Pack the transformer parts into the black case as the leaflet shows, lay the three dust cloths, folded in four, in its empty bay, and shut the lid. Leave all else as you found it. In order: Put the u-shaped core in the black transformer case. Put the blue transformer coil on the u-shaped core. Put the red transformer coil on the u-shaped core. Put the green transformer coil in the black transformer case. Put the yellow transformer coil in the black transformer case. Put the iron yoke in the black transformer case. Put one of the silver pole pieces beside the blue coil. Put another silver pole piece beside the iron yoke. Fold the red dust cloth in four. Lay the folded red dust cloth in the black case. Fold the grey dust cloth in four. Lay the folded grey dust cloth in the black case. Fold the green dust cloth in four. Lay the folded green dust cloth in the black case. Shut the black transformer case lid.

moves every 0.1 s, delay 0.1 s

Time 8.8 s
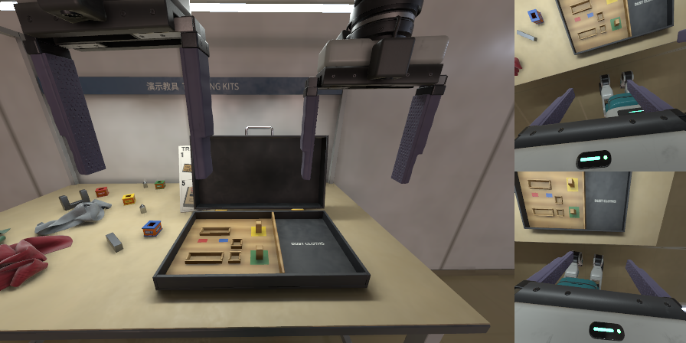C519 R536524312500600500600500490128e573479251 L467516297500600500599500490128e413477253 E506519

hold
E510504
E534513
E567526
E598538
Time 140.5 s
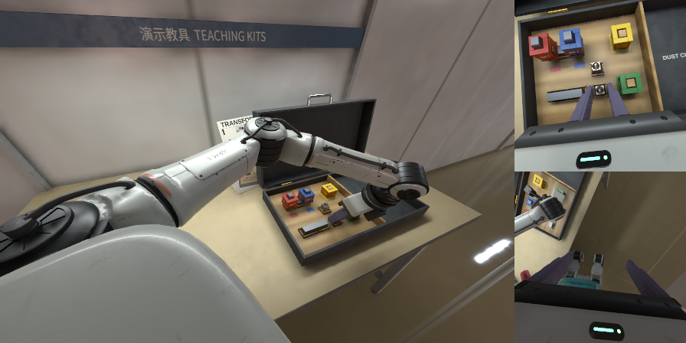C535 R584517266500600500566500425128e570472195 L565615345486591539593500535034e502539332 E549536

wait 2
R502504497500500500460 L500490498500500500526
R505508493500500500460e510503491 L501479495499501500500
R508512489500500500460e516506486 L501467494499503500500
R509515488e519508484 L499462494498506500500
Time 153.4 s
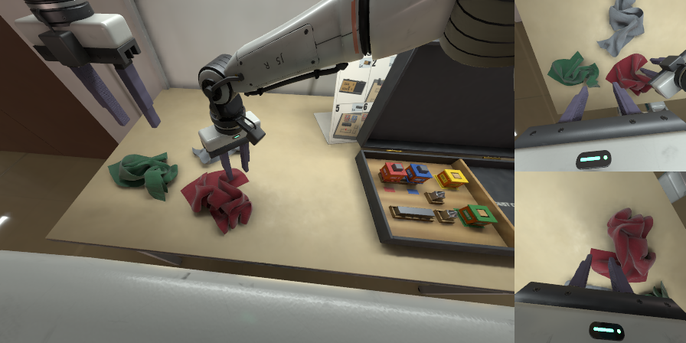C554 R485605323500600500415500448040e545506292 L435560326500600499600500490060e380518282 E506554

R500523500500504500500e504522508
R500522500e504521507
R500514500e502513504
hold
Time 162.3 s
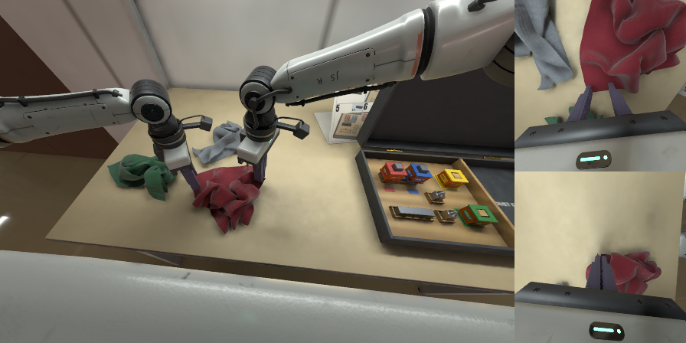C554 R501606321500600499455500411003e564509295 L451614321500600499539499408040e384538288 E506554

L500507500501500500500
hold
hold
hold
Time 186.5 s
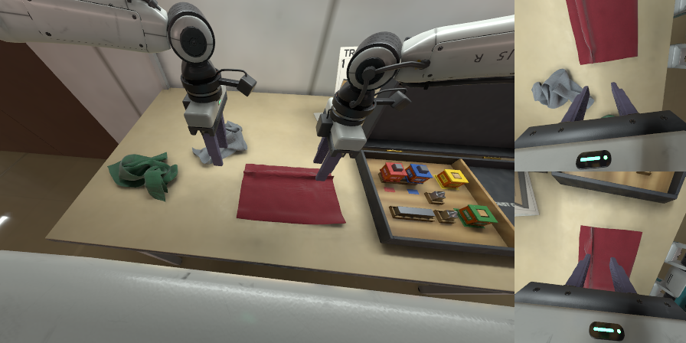C554 R544596320499600500491500400047e603506279 L477591328499600500491500400046e410506300 E506554

R519515510 L525521503501500499493
R518517509500500500493 L522524502e522508510
R516519508 L519526502500500500493
R514522506500500500493 L517527503
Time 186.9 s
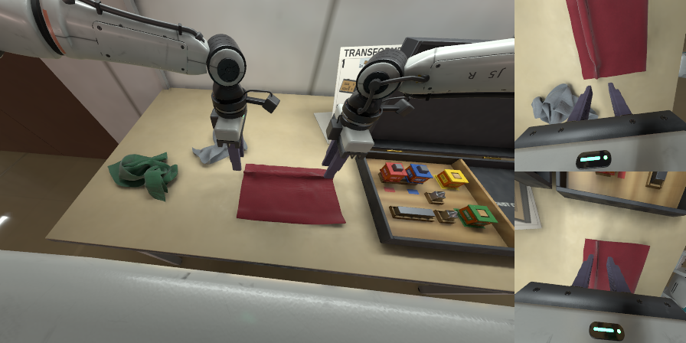C554 R552603324500600500491500400033e606511279 L487601329499600500491500400032e420510305 E506554

R510524505e501509502 L513530503500500500493
R506524503501500500496 L509529502
R503520502 L505523501
R501514501500500500500 L502516501
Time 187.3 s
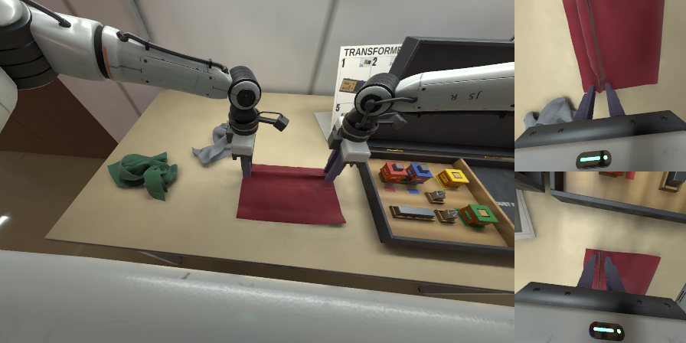C554 R555613326500600500491500400022e606515280 L492613330499600500491500400025e426517308 E506554

R500507500 L500509500
hold
L500500500500500499497
hold
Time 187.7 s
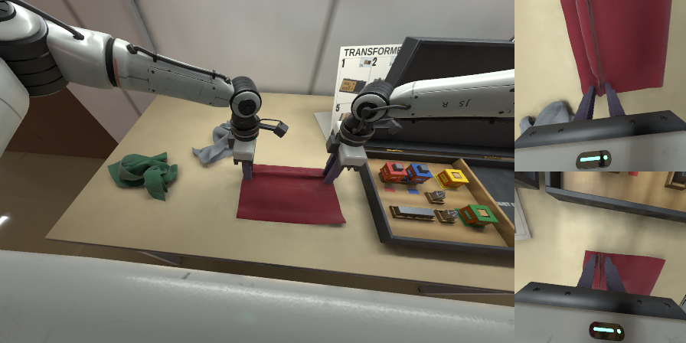C554 R555615326500600500491500400022e606516280 L492615330500600500491500400025e426519308 E506554

hold
L500500500500500500508
hold
L500500500
hold
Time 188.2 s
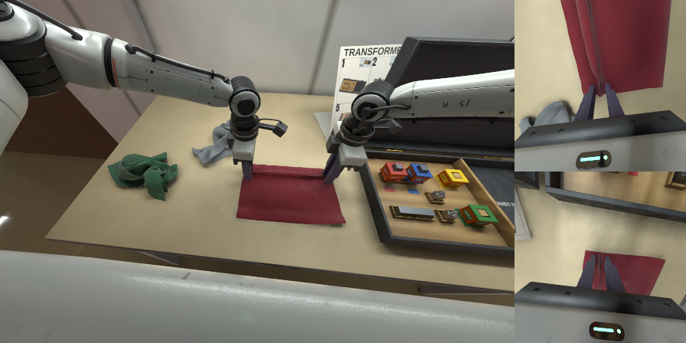C554 R555615326500600500491500400022e606516280 L492615330500600500491500400023e426519308 E506554

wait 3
R500501500 L500501500
R500502500 L500502500
R500502500 L500503500
R500502500
hold
hold
R500502502500500500526 L500502502500500500525
R500502504 L500502504
R501502505 L500502505
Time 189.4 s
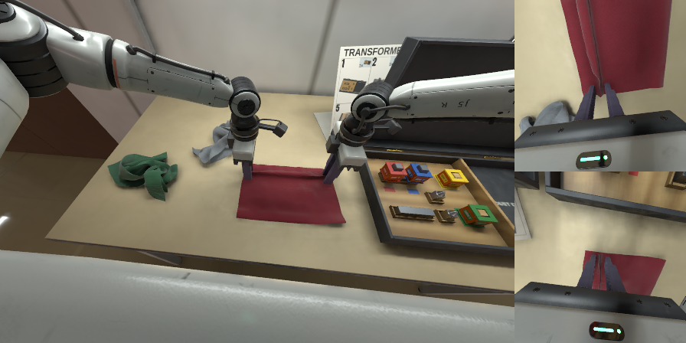C554 R555615327500600500491500400022e605516281 L492615331500600500491500400023e426519309 E506554

R501502505 L500502505
R501502505 L501502505
R500502504 L501502504
hold
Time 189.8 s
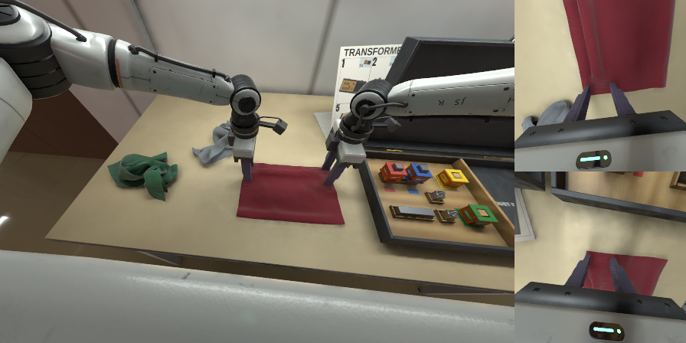C554 R555615329500600500491500400048e605516282 L492615333500600500491500400048e427520309 E506554

hold
hold
R500491501500500500497 L499491500500500500497
R500480500500499500500 L499480501500501500500
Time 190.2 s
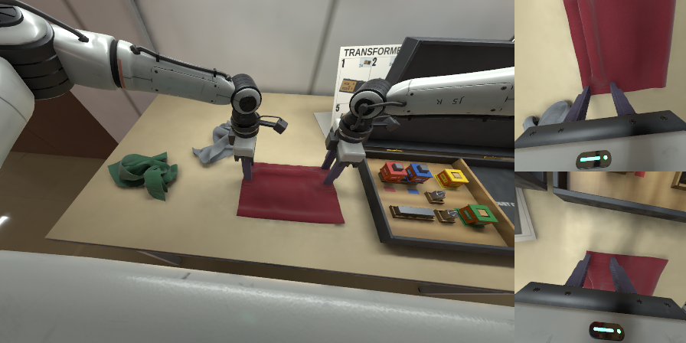C554 R555614329500600500491500400048e605516281 L492614333500600500491500400048e426519308 E506554

R499479498500494500500 L501479501500507500500
R498485494500488500500 L502486501500513501500e503492499
R497491490500484500500 L503491503500515500500e504495500
R496493486500483500500 L505493504500516500500
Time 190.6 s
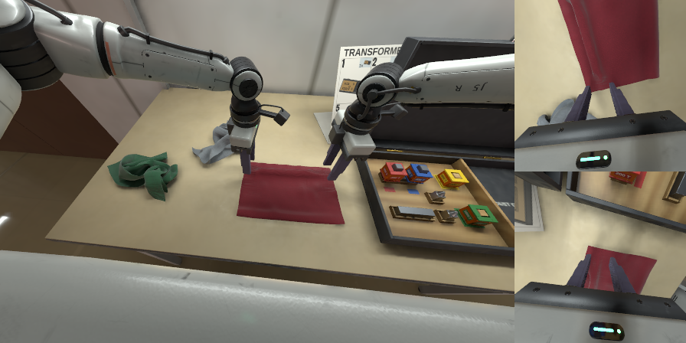C554 R554607326500600500507500400045e606513279 L493607334500600500475500403045e426516308 E506554

R494495481500483500500 L507495504500517500500
R493496478500483500500 L508496505500517500500
R492496476500484500500 L509496505500516500500
R491497475499484500500e503494495 L510497506501516500500
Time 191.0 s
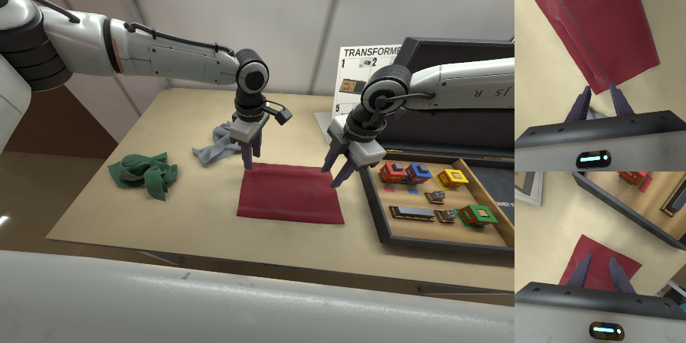C554 R551605317500600501532501405045e609511276 L496605336500600500451500413045e429517308 E506554

R490498475499484500500 L510498506501517500500
R490499476500483500500 L511498505500517500500
R491499478500483500500 L511499504500516500500e512501501
R491500481499484500500 L511499504500516500500
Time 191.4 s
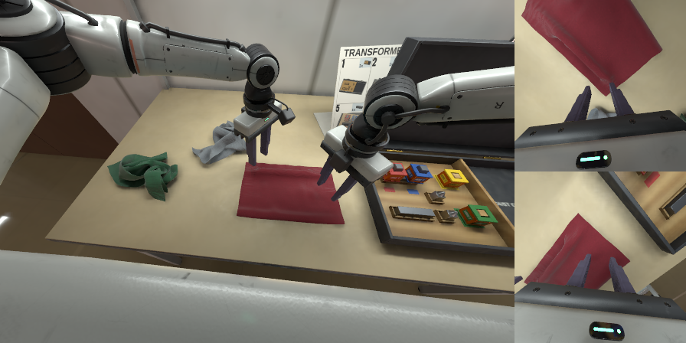C554 R547604307500600501556501417045e610510274 L501604338500600500430500428045e434518309 E506554

R491500484499484500500 L511499502500517500500
R490500487500483500500 L511500501500517500500
R489501489500483500500 L512501500500516499500
R487501490500484500500e491497507 L512501499500516499500
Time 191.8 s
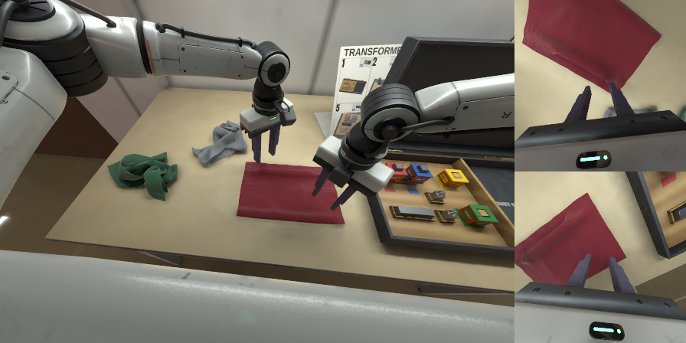C554 R543604300500600501575501434045e609510276 L506604339500600500414500449045e439520310 E506554

R485501491500484500500 L513501499501516500500
R483502492499483500500 L514501498501516500500
R482503493499483500500 L516502498500517500500
R481502494500484500500 L516503498500517500500e516502499
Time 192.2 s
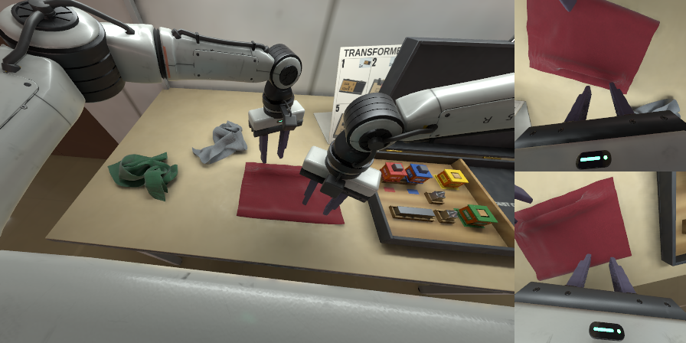C554 R535605297500600500590500455045e603509280 L512604338500600500404500472045e444522310 E506554

R480502495500484500500 L517504497500516500500
R479503495500484500500 L518503497500516500500
R480504497500485501500 L517503497500515500500
R482504498500486501500e484500509 L515504497501513500500
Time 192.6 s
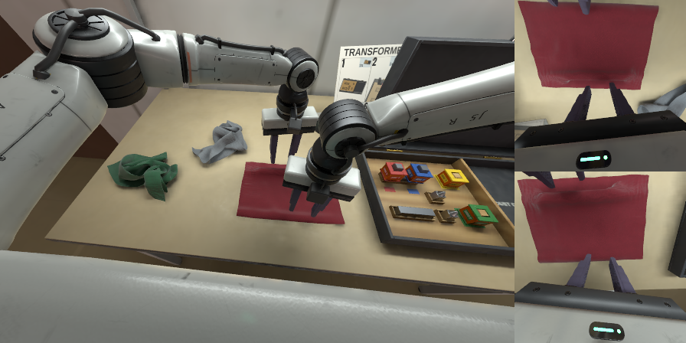C554 R527606295500600500598500478045e596510285 L520606337500600500400500497045e452524309 E506554

R485503499500489500500 L513504497500511499500
R489502500500492500500 L509502498500508499500
R494501500 L505501500500504500500
L502500500
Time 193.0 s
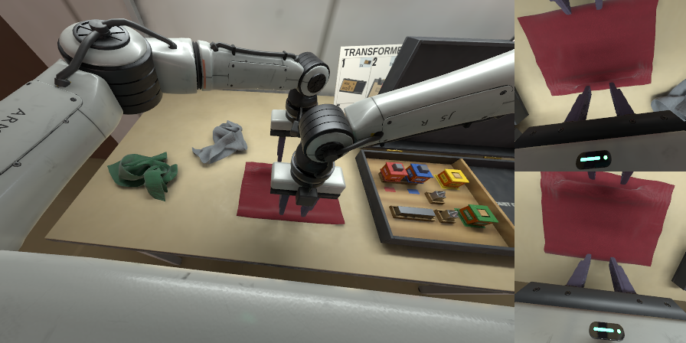C554 R522607294500600500600500491045e590510288 L524607336500600500400500509045e455525308 E506554

hold
hold
hold
R500503500 L500501496
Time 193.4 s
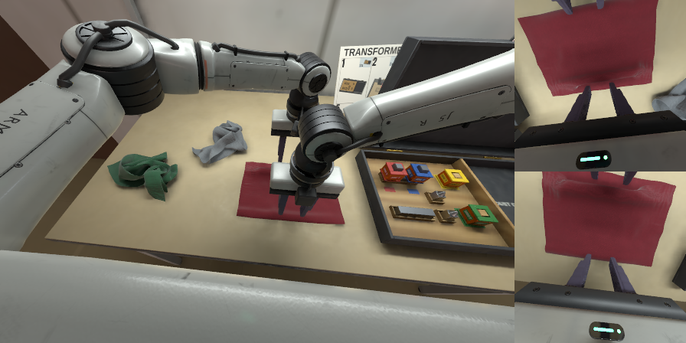C554 R522607295500600500600500491045e591510288 L524607336500600500400500509045e455525308 E506554

R500505500 L500502492
R500507500 L499503490
R500509501 L499504488
R500510501 L500508489
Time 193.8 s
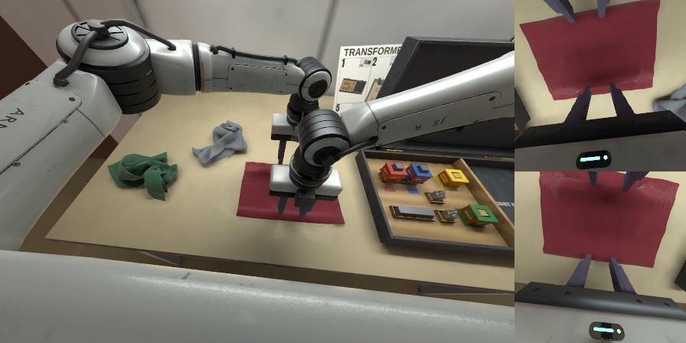C554 R522610295500600500600500491045e590512289 L524608331500600500400500509045e454525309 E506554

R500510501 L500511492e498501500
R500510501 L500513497e502503500
R500509501 L500514501
R500508501 L500512503
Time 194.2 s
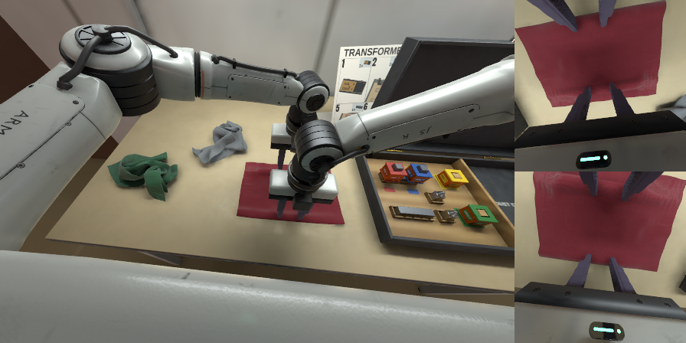C554 R522614295500600500600500491045e589514290 L524614330500600500400500509045e454527309 E506554

R500505501 L500507503
R500502500 L500503502
hold
hold
hold
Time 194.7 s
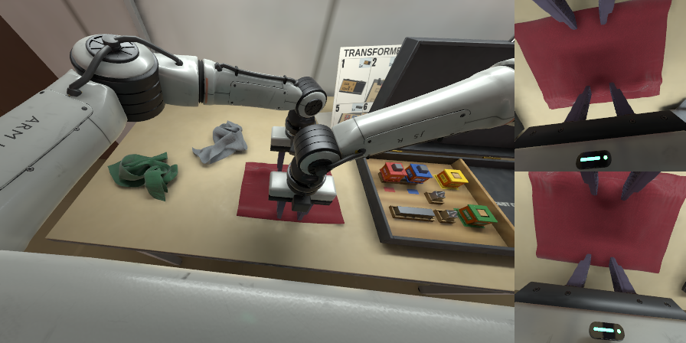C554 R522615295500600501600500491045e589515290 L524615331500600500400500509045e455529309 E506554

R500502500 L500503501
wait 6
R500502500500500500493 L500502500500500500493
hold
L500503501
hold
R500502500499500500493
L499503500500500500493
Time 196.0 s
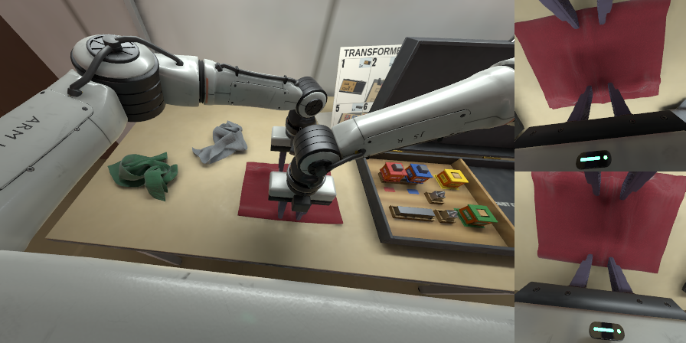C554 R521615296500600500600500491031e589515291 L524615331500600500400500509038e455529309 E506554

R501502500500500500493
L499503500500500500493
R501502500500500500493
L500503500500500500493
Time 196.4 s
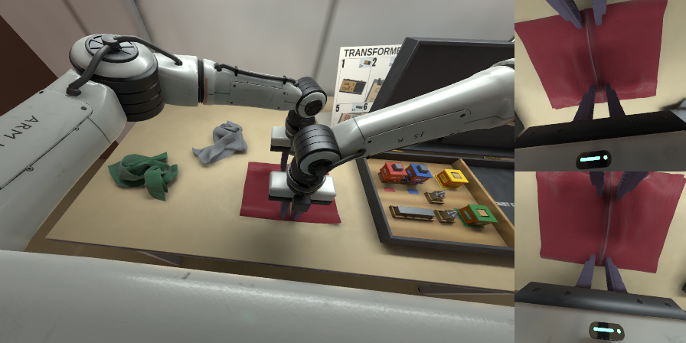C554 R521615296500600501600500491018e589515290 L524615331500600501400500509025e454529309 E506554

R500502500500500500493
L500503500500500500493
R501502499499500500496
L499504501499500500496
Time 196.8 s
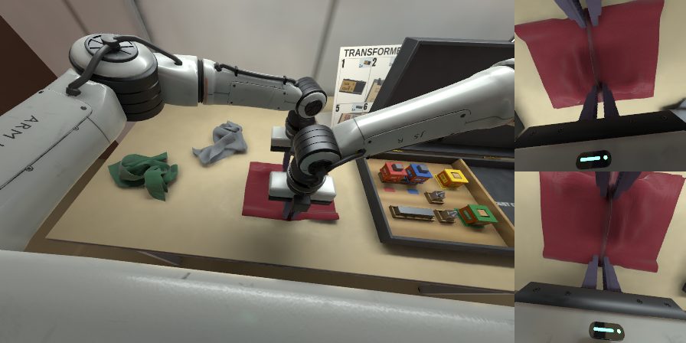C554 R521615296500600501600500490008e589515290 L524615331501600501400500509012e454529309 E506554

R501502499500500500497
L499503501500500500497
hold
hold
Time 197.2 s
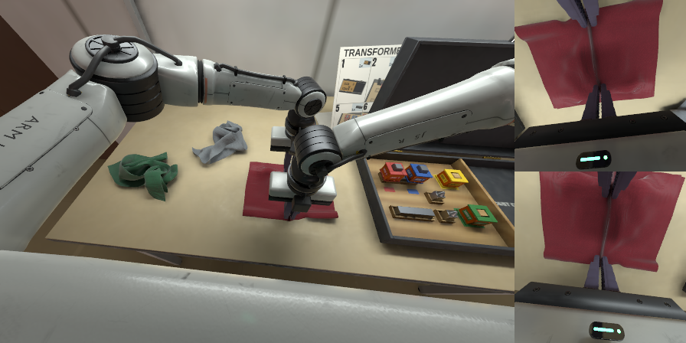C554 R521615296500600501600500490006e589515290 L524615331501600500400501509006e454529309 E506554

R500502500499499500497 L499504501
L499504501500500501497
hold
hold
R500503499
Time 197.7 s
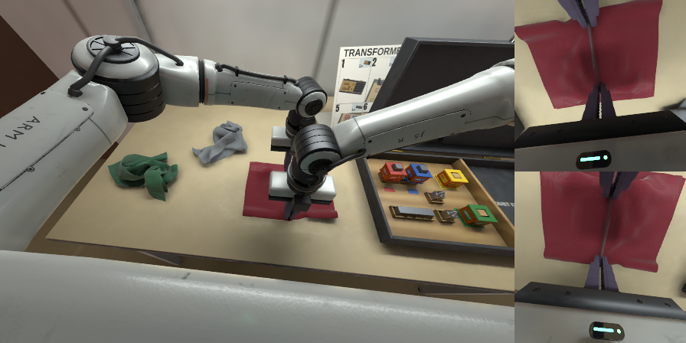C554 R521615296500600501600500491006e589515290 L524615331500600500400500509005e455529309 E506554

hold
R501502499
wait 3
R500495499 L499497500
R500488499 L499489500
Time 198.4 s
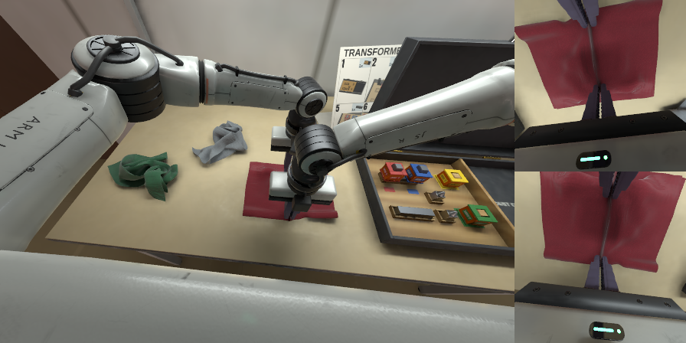C554 R522615296500600501600500491005e590515290 L524615331500600500400500509005e455528309 E506554

R500479499 L499480501
R500473499499500499500 L500473500
R500471499 L500471500
R500472500 L500471500e499483498
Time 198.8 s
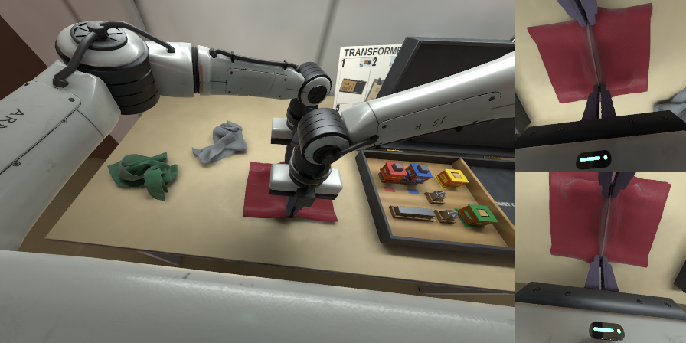C554 R521605295500600500600500491005e591509288 L524606330500600500400500509005e453523309 E506554

R500472500 L499472500e499483498
R500472500 L500472500e499483497
R500472500 L500472501e500485497
R500472500 L500472501
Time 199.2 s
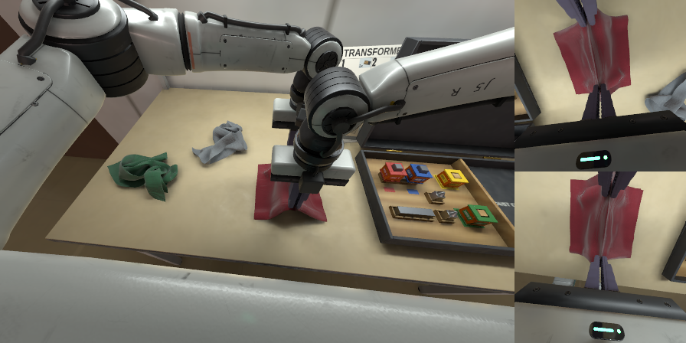C554 R522593295500600500600500491005e593503284 L524593331500600500400500509005e453516307 E506554

R500472500 L500472501
R500472500e501486492 L500472501
R500472500 L500472501
R500472501 L500471501
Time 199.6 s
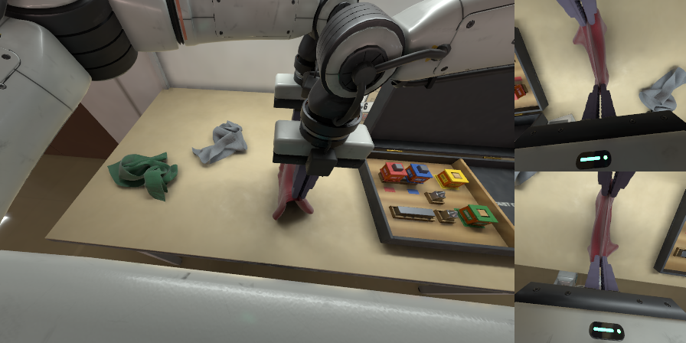C554 R522580295500600500600500491005e594498281 L524580331500600500400500509005e453511306 E506554

R500472501 L501472501
R500472501 L501473502
R500475501 L500475501e504486494
R500478501 L500477501
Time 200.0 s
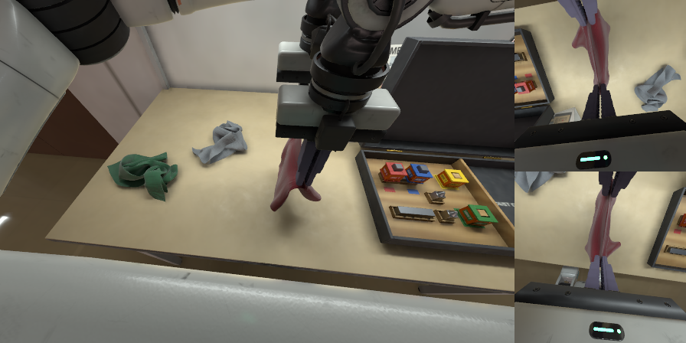C554 R522567296500600500600500491005e594494278 L524568331500600500400500509005e454505304 E506554

R500482500 L500482501
R500487500e499492495 L500487501
R500493500 L500493501
hold
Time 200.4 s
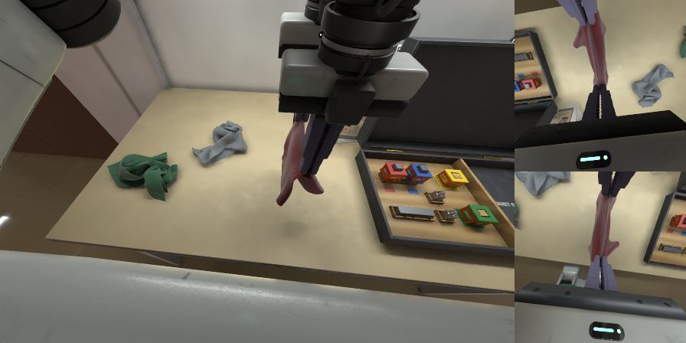C554 R522560296500600500600500491005e594491276 L524560332500600500400500509005e455503302 E506554

hold
hold
L500500500
hold
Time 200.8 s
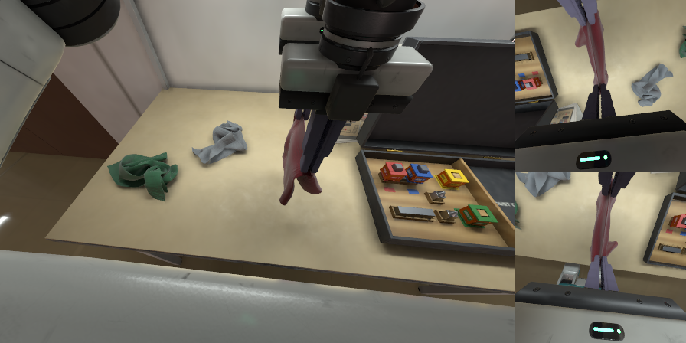C554 R522560296500600500600500491005e594491276 L524560332500600500400500509005e455503302 E506554

hold
hold
hold
hold
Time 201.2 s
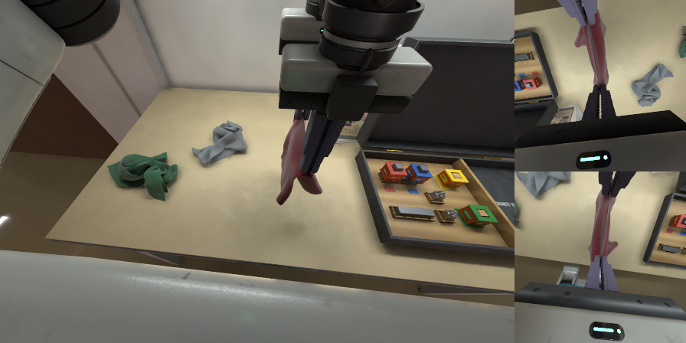C554 R522560296500600500600500491005e594491276 L524560332500600500400500509005e455503302 E506554

hold
hold
hold
hold
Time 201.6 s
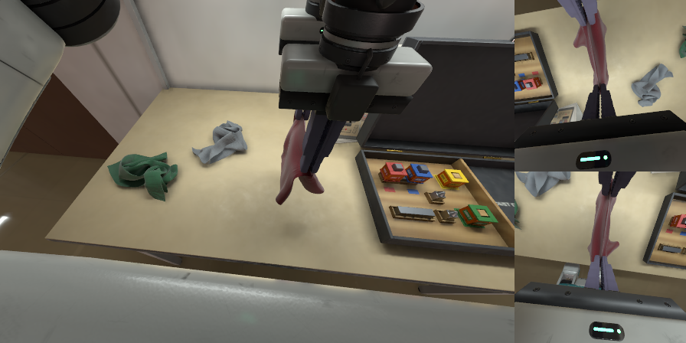C554 R522560296500600500600500491005e594491276 L524560332500600500400500509005e455503302 E506554

hold
hold
hold
hold
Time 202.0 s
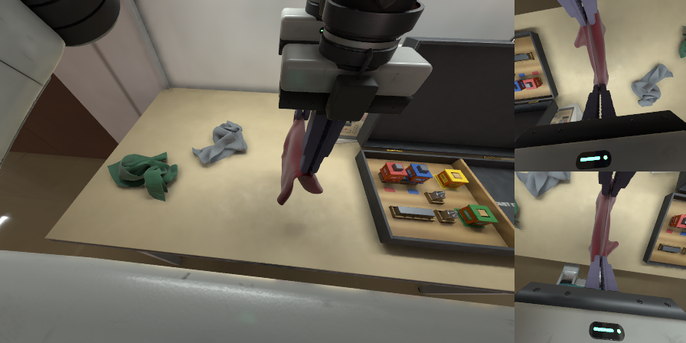C554 R522560296500600500600500491005e594491276 L524560332500600500400500509005e455503302 E506554

hold
B500500499
B500500495
B499500488
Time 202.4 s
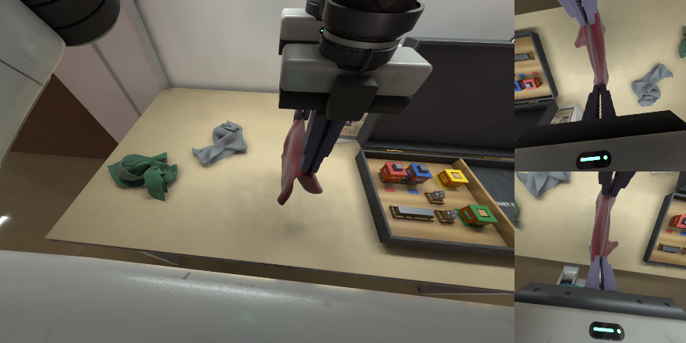C554 R522560296500600500600500491005e594491276 L524560332500600500400500509005e455503302 E506554

R500500500 B498500481
B498500474
L501500500 B498500468
R501500500 B497500462
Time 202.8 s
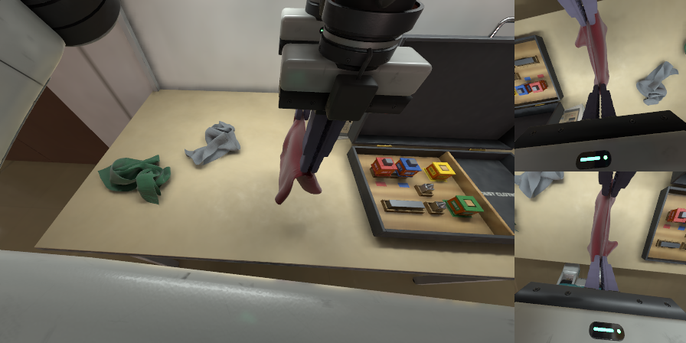C554 R522560296500600500600499491005e595491275 L524560332500600500400500509005e457503303 E506554

B496500456
B496500450
R500500499500501500500 B496500445
L501500500 B495501440
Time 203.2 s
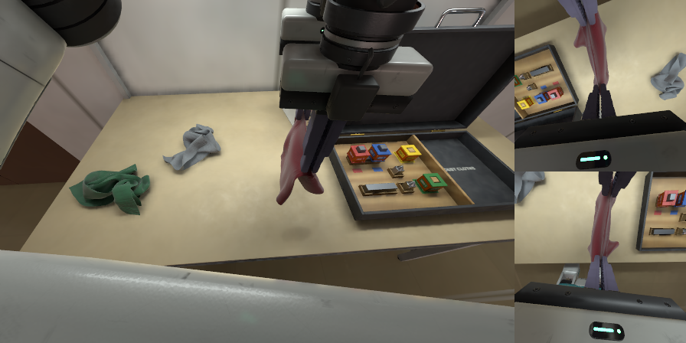C554 R522560296500600500600500491005e595491274 L524560332500600500400500509005e458503303 E506554

B494501435
B494500431
R501500500500500500497 B495500427
R501500500 B494500424
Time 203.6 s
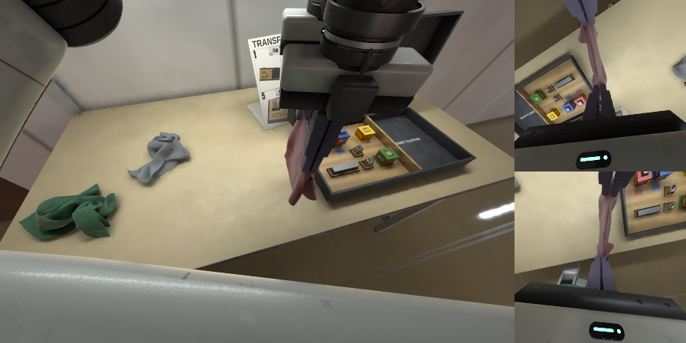C554 R522560296500600500600500490002e596491273 L524560332500600500400500509005e459503303 E506554

B494501422
B494501420
B493500419
B493500418
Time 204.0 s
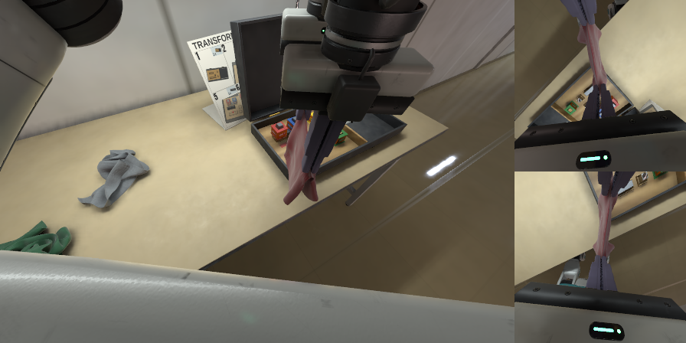C554 R522560296500600500600500490002e596491272 L524560332500600500400500509005e459503303 E506554

L501500500501501500500 B494501418
L500500500 B494501418
B493500419
B493500420
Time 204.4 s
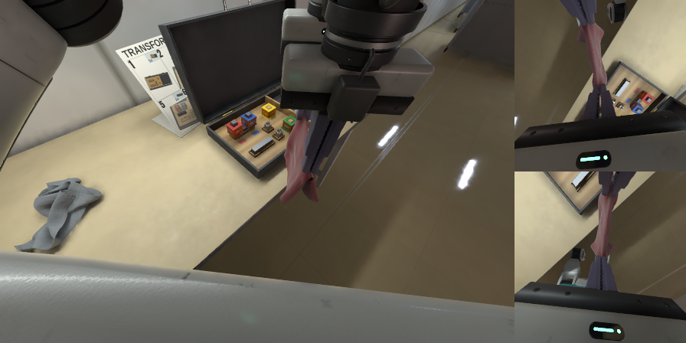C554 R522560296500600500600500490002e596491272 L524560332500600501400500510005e459503303 E506554

B494501422
B494501425
B494500428
B495500432
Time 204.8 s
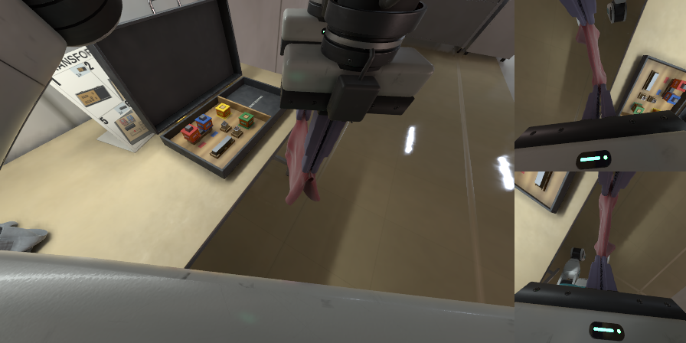C554 R522560296500600500600500490002e596491273 L524560332500600501400500510005e459503303 E506554

B495500436
B495500440
B496500445
B496501451
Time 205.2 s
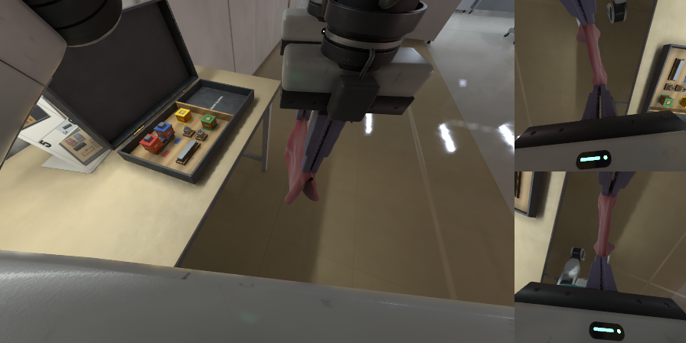C554 R522560296500600500600500490002e595491274 L524560332500600501400500510005e458503303 E506554

R499500501 L499500501 B497501457
B497500463
B498500469
L500500500 B498500476
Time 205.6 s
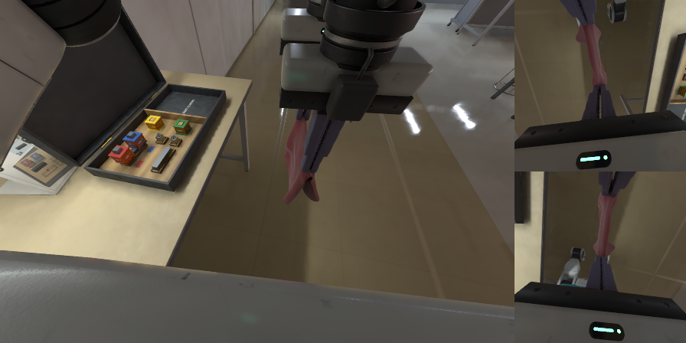C554 R522560296500600500600500490002e595491275 L524560332500600501400500510005e457503303 E506554

B498500483
R499500500 B499500489
L499500500
B505500499
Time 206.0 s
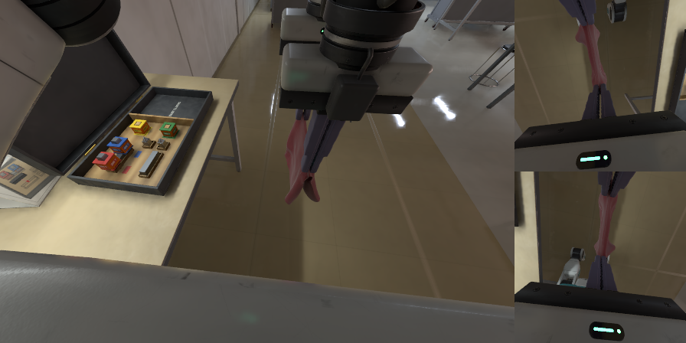C554 R522560296500600500600500490002e594491276 L524560332500600501400500510005e455503303 E506554

B514500500
L501500501499500500500 B524500500
L501501502 B534500500
L500501501 B542500500
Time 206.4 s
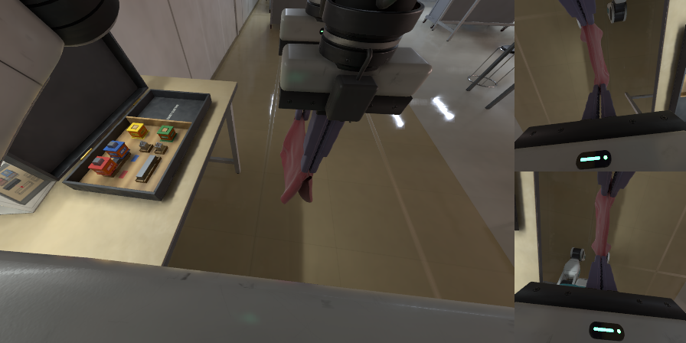C554 R522560296500600500600500490002e594491279 L524560332500600500400500509005e456503305 E506554

L500501501500500500500 B549500500
B555500500
B560500500
B564500500
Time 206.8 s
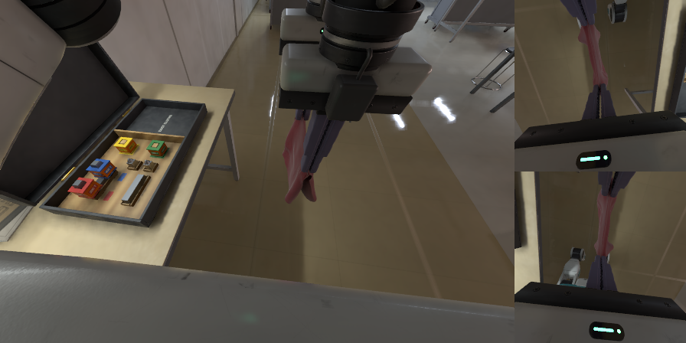C554 R522560296500600500600500490002e594491280 L524560332500600500400500509005e456503306 E506554

B566500500
B567500500
B566500500
B564500500
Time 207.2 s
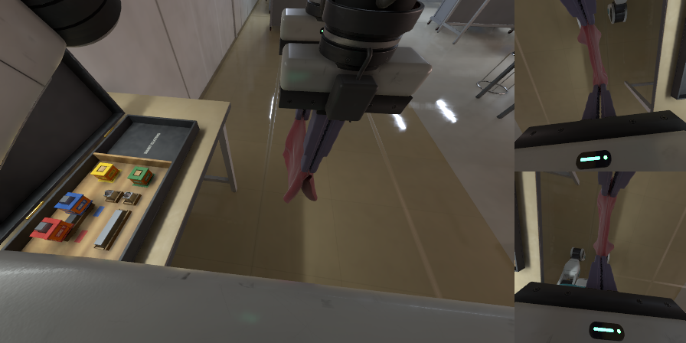C554 R522560296500600500600500490002e594491280 L524560332500600500400500509005e456503306 E506554

B560500500
B555500500
B549500500
B541500500
